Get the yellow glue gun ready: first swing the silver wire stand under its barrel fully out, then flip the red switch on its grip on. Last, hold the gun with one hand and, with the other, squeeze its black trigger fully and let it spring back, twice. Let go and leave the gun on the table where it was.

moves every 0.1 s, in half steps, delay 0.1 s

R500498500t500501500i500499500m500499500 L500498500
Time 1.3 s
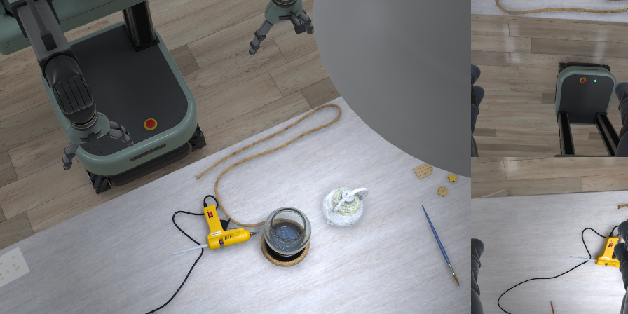C564 R414840417500600500590500545126t500425646i512574647m488574647e404787438 L520832488500600500411500455126t500575645i512426647m488426647e504781505

R506504498499500498500t500512500i500488500m500488500 L498502488501506497500
R514512497497500497500 L496506472502514493500
R530524494494500494500t500510499i500490499m500490499 L490516444504528488500
R543534491490500489500t500507499i500490499m500490499 L485522416506540481500
R555544487486500486500t500506500i500489500m500489500 L479528395506552475500
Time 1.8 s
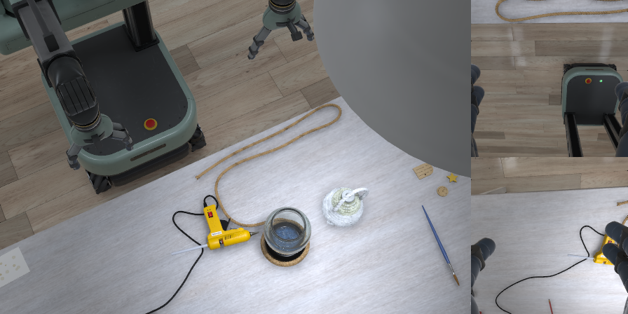C564 R417842416502600498589499545106t500438646i512560647m488560647e405789438 L519833484504600501407504463126t500575645i512426647m488426647e502782501

R561550486484502485500t500506500i500488500m500488500 L474532380504558471500
R565552487484502485500t500506500i500488500m500488500 L472536374502562470500
R568552488482500485500t500507500i500489500m500489500 L469536373500564470500
R570554487482500485500t500508500i500495500m500495500 L465536374497564469500
R571554489482500485500t500509500i500495500m500495500 L463536375495564468500
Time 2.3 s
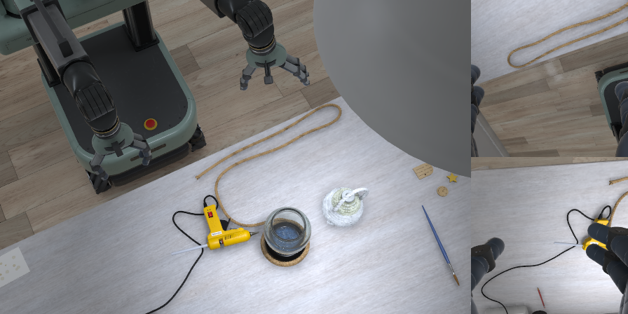C564 R430852413511599488589495544079t500447646i512543647m488543647e410798441 L515840460523597498403523502126t500575645i512426647m488426647e490788483

R571554491482502485500t500509500 L461536376491564469500
R569552492481502483500t500501500i500496500m500496500 L460536376489566470500
R570554494482500485500t500513499i500487499m500487499 L458536379487566471500
R570552494480500486500t500503500i500497500m500497500 L459538381485564471500
R570554494480500486500t500516498i500491499m500491499 L457540382482564475500
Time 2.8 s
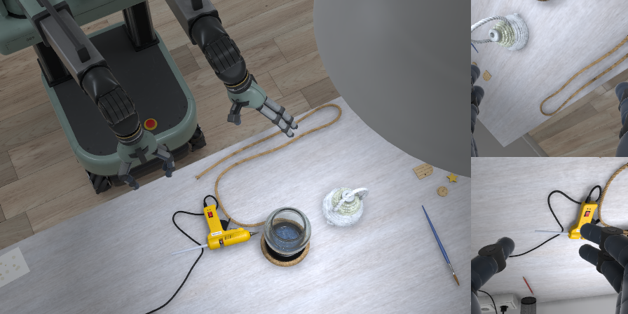C564 R444863411521595476589492545058t500460645i512535646m488535646e417809446 L508847435538590480419543540126t500575645i512426647m488426647e476798470

R570554494480500486500t500497500i500507500m500507500 L457540382479564476500
R570556494480500486500t500496500 L457542382477564477500
R569556496480502486500 L456542384475564479500
R567558497481502488500 L456546384474564482500
R567560497481500488500 L455548387472566482500
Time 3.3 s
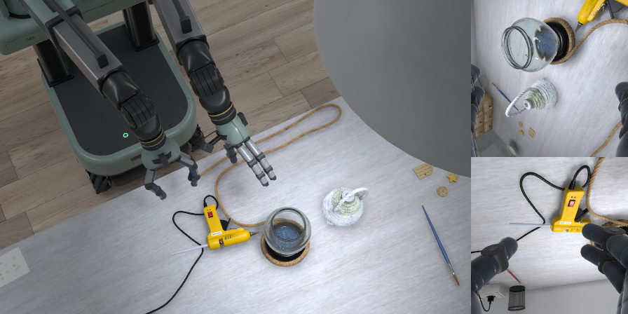C564 R458874409529589463589490545063t500459645i512540646m488540646e424821451 L500856411537580452450561562126t500575645i512426647m488426647e469810464

R565562498481500488500 L455552389471566485500
R561564499479500489500 L457558392470564487500
R553564500481500488500 L463562403471560489500
R542560500481500490500 L470564417472554493500
R530552500487500492500 L479558442477544496500
